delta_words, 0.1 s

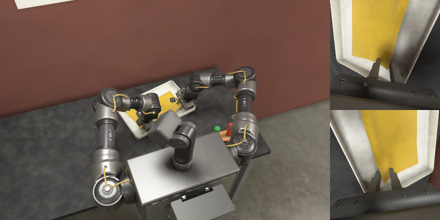R 116 1376 1128, -21 93 31, -51 -38 77, 25. L -92 1376 989, -21 93 31, 51 37 -78, 25. Base. Camera 1402, 2 78 62, 100 -2 0

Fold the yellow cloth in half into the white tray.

R up 1 tipaway 0 close 1 L up 1 near 1 B500500500
